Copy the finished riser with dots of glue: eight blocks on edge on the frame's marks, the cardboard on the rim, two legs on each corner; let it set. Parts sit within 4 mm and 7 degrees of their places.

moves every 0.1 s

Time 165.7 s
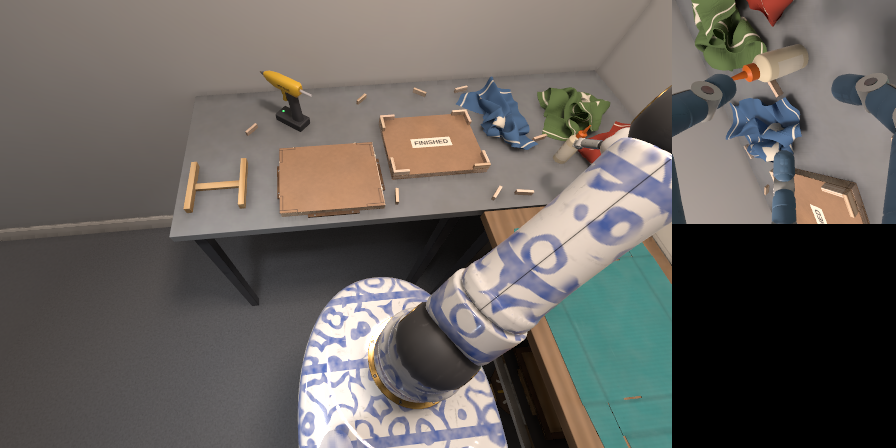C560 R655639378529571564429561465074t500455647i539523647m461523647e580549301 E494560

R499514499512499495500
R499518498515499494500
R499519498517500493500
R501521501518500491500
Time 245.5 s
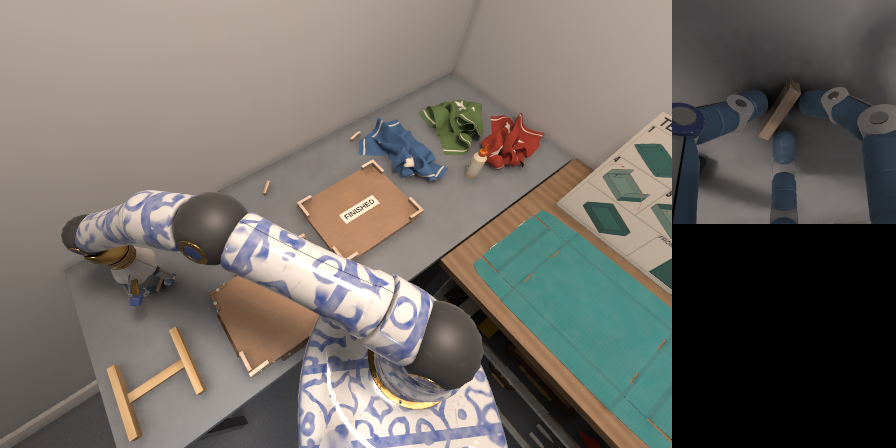C560 R388688315501600500400501509026t500479646i518510647m481511647e459590300 E494560

Ri495497500m504497500
Rt500505500i495497500m505498500
Rt500505500i495497500m505498500
Rt500505500i495497500m505498500
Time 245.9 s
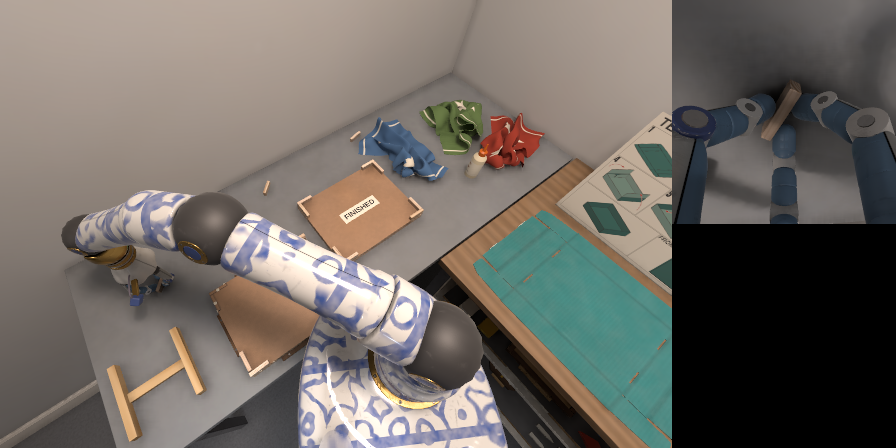C560 R388688315501600500400501509014t500485647i512507647m487508647e459590300 E494560

Rt500502500i495497500m505497500
Rt500499500i500500499m505496500
Rm505496499
Ri501500499m506496499
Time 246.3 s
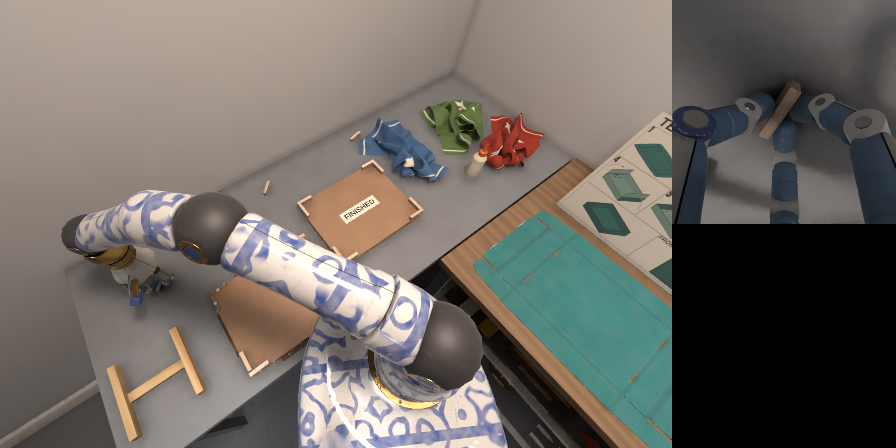C560 R388688315501600500400501509010t500483647i511507646m491506647e459590300 E494560

Rm504497499
Rt500506498i495497498m504497498
Rt500509496i492495496m505496496
hold
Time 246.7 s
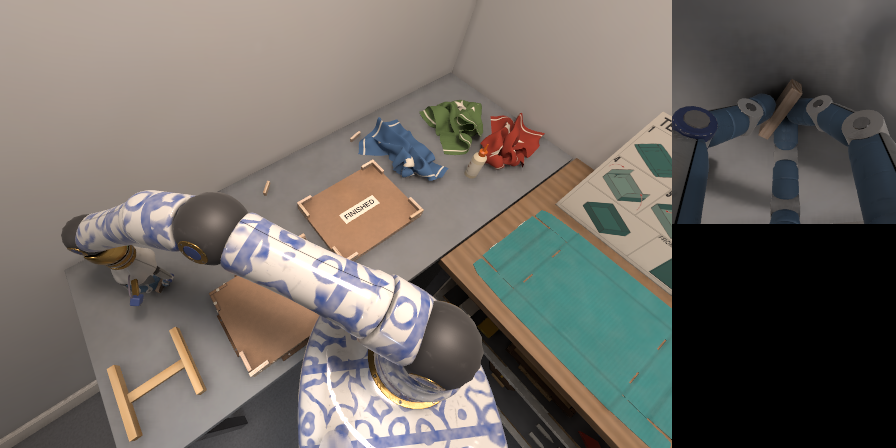C560 R388688315501600500400501509006t500485647i508506645m494505646e459590300 E494560

Ri496496498m504495497
Rt500506497
Rm504494496
R500497500m504494497
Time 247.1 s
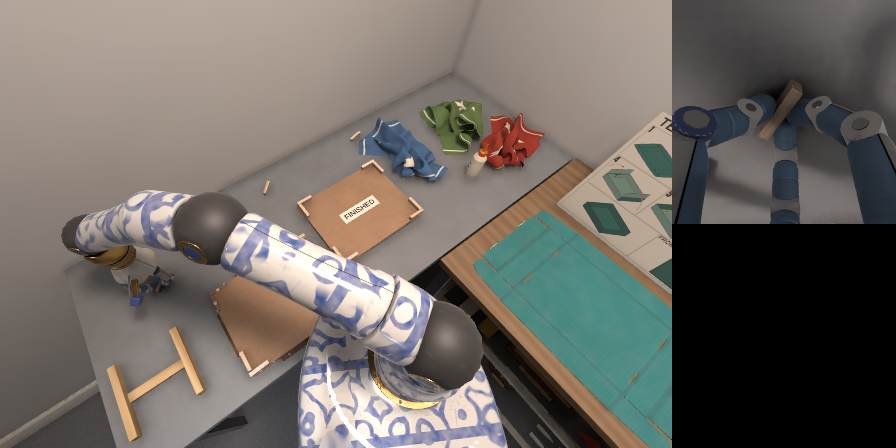C560 R388688315501600500400501509005t500485647i508506646m494505646e459590300 E494560

R500487500
R502476499500499500500
R509471497500495500500
R518473495500490499500
